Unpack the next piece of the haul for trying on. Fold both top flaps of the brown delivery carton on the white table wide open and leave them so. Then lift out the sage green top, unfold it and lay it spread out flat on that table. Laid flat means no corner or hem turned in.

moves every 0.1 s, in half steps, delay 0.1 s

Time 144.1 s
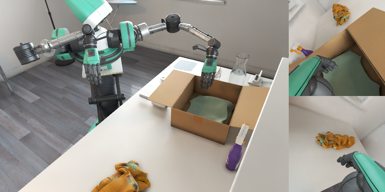C537 R436631471499600500516500401096t515488623i521606624m504606625r487607622l472604602e350602483 L579670501500600499539501592084t516502624i521405625m504402625r487401621l472400605e542608587

L480606523498498501500t499493500i500510500m500512500r500512500l500505502
L480602523498498501500t500491500m500511500r500511500l500508503
L486586518497498500500i500506500m500505500r500505500l500511502
L491566512t500494500i500506500m500504500r500504500l500510502
L494548505t500495500
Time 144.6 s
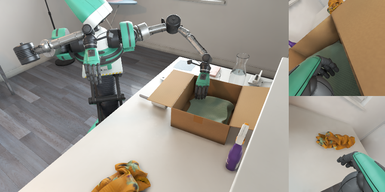C537 R437631471499600500516500401096t515488623i521606624m504606625r487607622l472604602e350602483 L575695506499600497537503593060t515492624i521416625m504418625r488417621l472414609e542610589

L497540502t500493500m500502500
L498536501500500500500t500498500
L498536501t500496500i500503500m500501500
L500534500t500501500i500500501
L500530500i500499500
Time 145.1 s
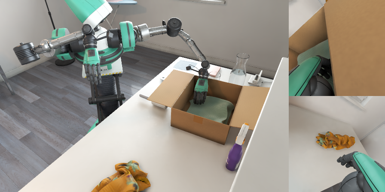C537 R436631471499600500516500401096t515488623i521606624m504606625r487607622l472604602e350602483 L574705507499600497537503593050t515485624i521421625m504420625r488419622l472417610e543615586

L500518500
Lm500499501
Lt500501501m500499500
Li500498500
Lt500502501
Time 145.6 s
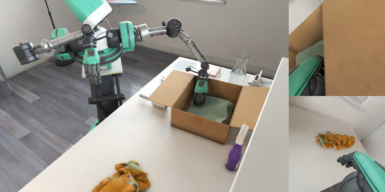C537 R436631471500600500516500401096t515488623i521606624m504606625r487607622l472604602e350602483 L574707507500600497536503593050t515486624i521421625m504420625r488419622l472417610e543616586

Lt500500501i500500501r500504500l500503500
L500512500t500492500i500504500m500502500r500507500l500506500
Lt501483497i500509499m500505499
L500512500t502472494i499515498m500508499
Lt502471492i499516497m500509498r500503500l501503500
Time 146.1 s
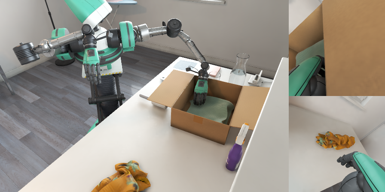C537 R436631471500600500516500401096t515488623i521606624m504606625r487607622l472604602e350603483 L574707507500600497536503593040t515478623i521425625m504423624r488425622l472423610e543616586

Lt502478493i499515497m500508499r500505500l501505500
Lt502486496i500514497m500508499r500507500l500507500
Lt501494499m500506500r500507500l500507500
Lt501493499i500512498m500506500r500506500l500506500
Lt501494499r500505500l500505500
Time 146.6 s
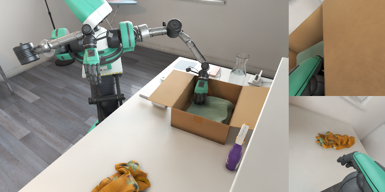C537 R436631471500600500516500401096t515488623i521606624m504606625r487607622l472604602e350602483 L574707506499600496536504593006t516456618i521436624m504434623r488433622l472431610e543616585

Lt502491497i500512497m500505499r500505500l500505500
Lm500505499r500505500
Lt502489495i500513496m500506499l500503500
Lt502488495i499513496r500503500l500503500
Lt502487495i499514496m500505499
Lm500505499r500503500l500502500
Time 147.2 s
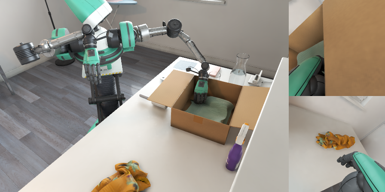C537 R436631471499600500516500401096t515488623i521606624m504606625r487607622l472604602e350602483 L574707506499600496536504593002t516455619i521438624m504439623r487439622l472437610e543616586

Lt502486494i500515496m500506499r500503499l500502500
Lt502485493i500515495m500506498r500504499l500503499
Lt502484493i499516495m500506498
Lm500506498r500503500l500502500
hold
Lt502483492i500516494m501507498r500503500l500502500
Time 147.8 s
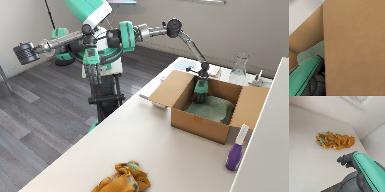C537 R436631471500600500516500401096t515488623i521606624m504606625r487607622l472604602e350602483 L574706507499600496536504593001t516456620i520440625m503441624r487442622l472442609e543616586

Lt502482492i500517494
hold
Lm500507497r500503499l500501500
Lt502481491
Li498517493m500508497l500501500
Lr501503499
Ll500501500
hold
Li500518493r500503499
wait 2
R502500499
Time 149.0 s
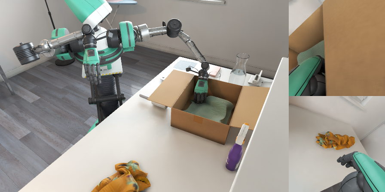C537 R436631471500600500516500401096t515488623i521606624m504606625r487607622l472604602e350602483 L574706506499600496536504593000t516456621i521440626m504442625r487444622l472444609e543616586

L501500502
L503480498501498502500
L508450491498496501500
L513414485497494500500t502480491l500501500
L513392485497492500500
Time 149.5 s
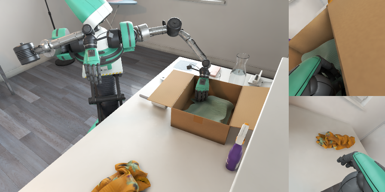C537 R437631471499600500516500401096t515488623i521606624m504606625r487607622l472604602e350603483 L576700505499600496535505594000t516456621i521440626m504442625r487444622l472444609e543614587

L515384483498492501500
L514386482497492502500r501503499
L515386480497492502500m501508496l500501500
L514386479496494501500
L513386477494496502500r500503499
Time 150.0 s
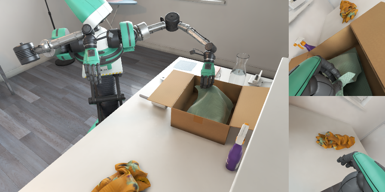C537 R436631471499600500516500401096t515488623i521606624m504606625r487607622l472604602e350602483 L579674501498600493529507596000t516456621i521440626m504442625r487445622l472445609e541607591

L509386475490498503500e499490493
L502388470487502505500t502479490e503498488
L497390467482508506500i499518493e508512481
L493392462478512507500e512526473
L492396461478512507500i498518493
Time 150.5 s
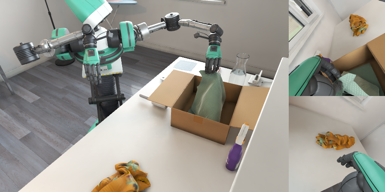C537 R436631471499600500516500401096t515488623i521606624m504606625r487607622l472604602e350602483 L580641493494598482530519593000t517457622i522441626m504442625r487446622l472446609e541606589

L491400459479512509500
L492400463479512509500r500501500e516604401
L493402465477510510500e504584382
L484388460473508508500e496532388
L478386462473504508500m500507497
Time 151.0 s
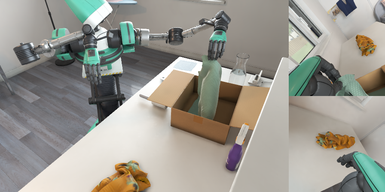C537 R437631471499600500516500401096t515488623i521606624m504606625r487607622l472604602e350603483 L578616483483592464536540584000t517457622i520441625m504443625r487448622l472446609e545624569

L473386468473500508500
L472388471472498509500
L473390473470496511500l500501500
L473392473469494512500i500518493
L471394472469494512500t502478489
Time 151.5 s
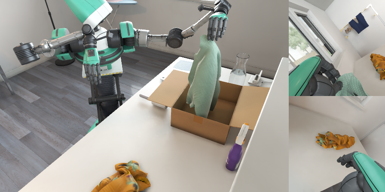C537 R436631471499600500516500401096t515488623i521606624m504606625r487607622l472604602e350603483 L571587474476579443531562572000t517457622i520441625m504445624r487448622l472446609e543620554

L468394472470494511500
L462398471471494512500t501478489r500501500
L446412464475492510500e495500484
R498500497500500497500t500502500i500499500r500499500l500499500 L427430458481488508500
R493498488501500492500t500506502i500497501m500498500 L410456453488486504500
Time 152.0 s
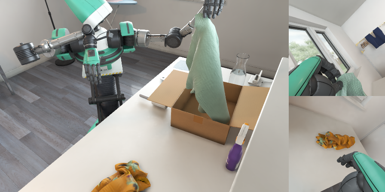C537 R436631471499600500516500401096t515488623i521606624m504606625r487607622l472604602e350603483 L560562465474561425520580557000t517457622i522441626m504447623r487449622l472447609e540616547

R486496478502500483500t500502501m500497500r500497500l500498501 L397476453494486502500
R477496464505500473500m500497500r500497500l501497502 L391490451497486500500t501478489
R473496455507500467500t500502500i500496500m500497500r500497500l500499501 L389492452497484500500
R471496449507502464500t500504501i500498501m500499500r500497500l500498501 L389492452499484498500
R469494448506502462500t500501500r500498500 L390492454500486500500
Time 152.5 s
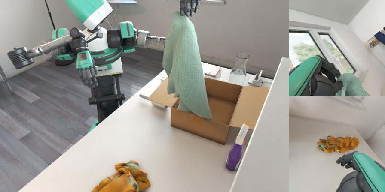C537 R433631463520598503516500401095t515492624i521600626m504603625r488602622l472601604e339609485 L534557453484557420512582556000t517456622i522441626m504447623r487449622l472447609e540622545

R469494448506502462500t500504500i500497500m500495500r500496500 L392490453498486501500
R469496448506500462500r500495500l500497502 L392492453498484501500
R469498448506500462500i500497499m500495500r500495500l500496502 L392492453500484500500
R469498448505502461500t500505500i500497499m500495500r500495500l500495503 L392494453500482500500e463474443
R471496449505502461500t500505499i500495500m500495500r500496500l500499501 L391496451503478500500
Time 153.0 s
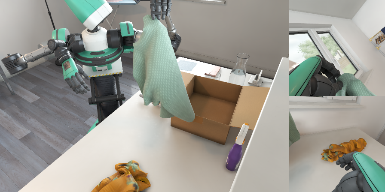C537 R426629449551586508516500401084t515498626i521596625m504597625r488596622l472597606e322620492 L506555440495558419504582558000t517456622i522441626m504447623r487449622l472447609e534619534

R472496451506502462500t500506499i500494500m500495500r500495500l500498501 L395500453506472501500
R472500448506502462500t500503500i500495500m500495500r500496500l500496502 L404506456508466501500
R471498447506502462500t500505500i500496500m500498500r500494500l501493502 L414508458510462503500
R472500448506500462500t500499500i500499500r500499500l500497501 L421508460511460504500
R472498448506500462500t500504500i500494500m500495500r500495500l500498501 L426508464512462503500m500504498
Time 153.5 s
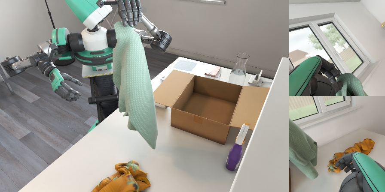C537 R420628436576564511515500401070t515505625i521589625m504590625r488588622l473590609e313627499 L482556429516564424485577562000t517456622i522441626m504447623r487449622l472447609e518610517

R472498448506502462500t500504500l500496501 L428508467511464501500
R473498450504502463500t500504500i500494500m500495500r500495500l500493501 L437508471510466503500e414454468
R476500453506502465500t500504500m500495500r500496500l500495500 L452506477507474502500e430462481
R478500459505502468500t500504500i500497500m500495500r500496500l500497499 L470504485504484499500
R485500468504502476500t500504500m500496500 L488502494502492499500
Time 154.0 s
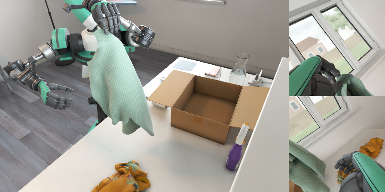C537 R413627423593535513514500401059t515509625i521582625m504583625r488583622l472584609e311635502 L467559421534570438466571562000t517456622i522441626m504447623r487449622l472447609e496598507

R492498481500502484500t500504500i500497500m500499500e504508499
R497498492t501509499i500494500m500497500 L502498503
R497498500500500497500t500501500i500501500m500499500r500501500l500501500
Ri500502500r499500500l500500501
hold
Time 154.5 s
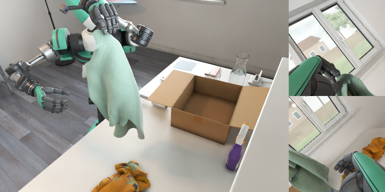C537 R412626420596526513514500401048t515516624i521579625m504580625r488581622l472583609e312638502 L466559421536570438465571561000t517456622i522441626m504447623r487449622l472447609e493597506

hold
hold
Rr501500500
hold
Rl500500499
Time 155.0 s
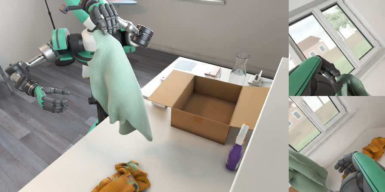C537 R412627420596526513514500401051t515514625i521580625m504580625r487581622l472583610e312638502 L466559421535570438465571561000t517456622i522441626m504447623r487449622l472447609e493597506

hold
hold
hold
hold
hold
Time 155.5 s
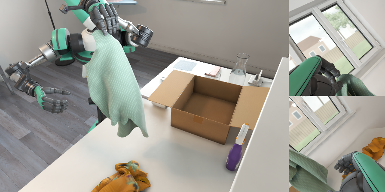C537 R412627420596526513514500401052t515514625i521580625m504580625r488581622l472583609e312638502 L466559421535570438465571561000t517456622i522441626m504447623r487449622l472447609e493597506

hold
hold
hold
hold
hold
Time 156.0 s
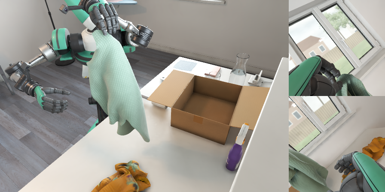C537 R412627420596526513514500401052t515514625i521580625m504580625r488581622l472583609e312638502 L466559421535570438465571561000t517456622i522441626m504447623r487449622l472447609e493597506

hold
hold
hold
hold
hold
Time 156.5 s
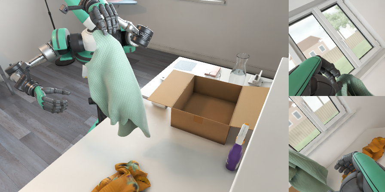C537 R412627420596526513514500401052t515514625i521580625m504580625r488581622l472583609e312638502 L466559421535570438465571561000t517456622i522441626m504447623r487449622l472447609e493597506

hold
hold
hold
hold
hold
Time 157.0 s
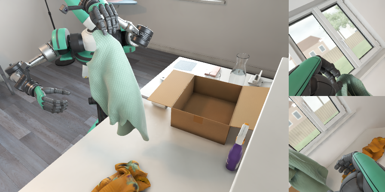C537 R412627420596526513514500401052t515514625i521580625m504580625r488581622l472583609e312638502 L466559421535570438465571561000t517456622i522441626m504447623r487449622l472447609e493597506

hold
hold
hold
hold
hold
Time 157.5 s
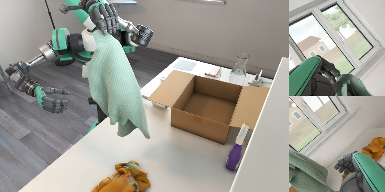C537 R412627420596526513514500401052t515514625i521580625m504580625r488581622l472583609e312638502 L466559421535570438465571561000t517456622i522441626m504447623r487449621l472447609e493597506

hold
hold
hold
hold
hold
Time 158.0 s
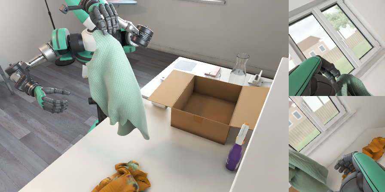C537 R412627420596526513514500401052t515514625i521580625m504580625r488581622l472583609e312638502 L466559421535570438465571561000t517456622i522441626m504447623r487449622l472447609e493597506

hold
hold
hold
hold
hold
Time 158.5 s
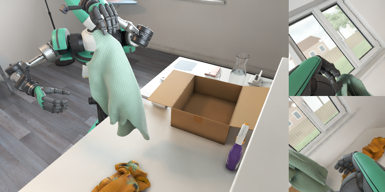C537 R412627420596526513514500401052t515514625i521580625m504580625r488581622l472583609e312638502 L466559421535570438465571561000t517456622i522441626m504447623r487449622l472447609e493597506

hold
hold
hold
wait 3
R508502501501508502500
R517506505501516502500
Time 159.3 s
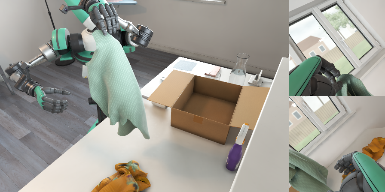C537 R412627420596526513514500401052t515514625i521580625m504580625r488581622l472583609e312638502 L466559421535570438465571561000t517456622i522441626m504447623r487449622l472447609e493597506

R527508512500524503500
R532508515500528503500t500499500m500501500
R536508517501530502500
R538510516502532503500
R540510512501536502500
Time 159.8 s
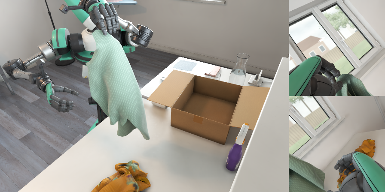C537 R419629422595528491490501400053t515513625i521580625m504581625r488581622l472583609e311634503 L466559421535570438465571561000t517456622i522441626m504447623r487449622l472447609e493597506

R541508511501538502500
R543508512501540502500
R543508512501540502500e561530465
R550506519501530502500l500501500e554484458
R551502523501518502500e530412457
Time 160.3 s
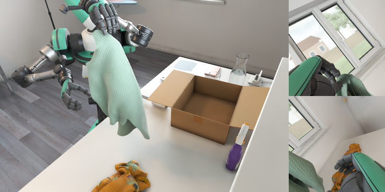C537 R430632424587530461458502409053t515513625i521580625m504581625r488581622l472583609e322643496 L466559421535570438465571561000t517456622i522441626m504447623r487449622l472447609e493597506

R525504509500514503500e508362468
R495506494500518503500e505380483
R491508492501518502500e514438489 L498498501
R506506501503514500500e523480487
R523508507504518502500e544486478
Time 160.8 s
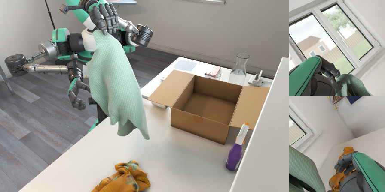C537 R434633425580531448446501416053t515513625i521580625m504581625r488581622l472584609e327621489 L466559421536570438465571561000t517456622i522441626m504447623r487449622l472447609e493597506

R536508510502530503500e577484468
R545512513501536504500e601482464
R548512513501538504500i500501500r500501500e611478469
R545512513502538503500e611472479
R543508512501536502500e608472489
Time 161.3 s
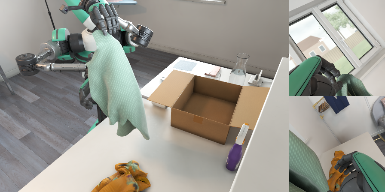C537 R443636426562533429425501434053t515513625i521581625m504581625r488581622l472584609e346617482 L466559421535570439465571561000t517456622i522441626m504447623r487449622l472447609e493597506

R534508511501530502500e592478497
R525508509501520502500e567486501
R514502505501512502500e538488503
hold
hold
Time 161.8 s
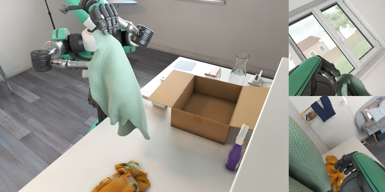C537 R449637428546535418413500451053t515513625i521581625m504581625r488582622l472584609e367611481 L466559421535570438465571561000t517456622i522441626m504447623r487449622l472447609e493597506

hold
hold
hold
hold
hold
hold
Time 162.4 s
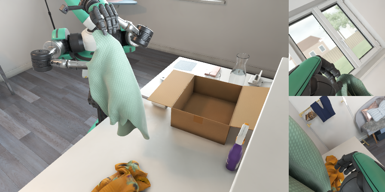C537 R449637428547535419413500450053t515513625i521581625m504581625r488582622l472584609e367611481 L466559421535570438465571561000t517456622i522441626m504447623r487449622l472447609e493597506

hold
R497500487t500498500i500502500m500502500r500502500l500502500e498488501
R495502474t500497500m500503500l500503500e498474504
R500504464t500494500i500505500m500505500r500505500l501503501e507474505
R508504461497500500500m500504500e512478506
R516506462t500497500e524490504
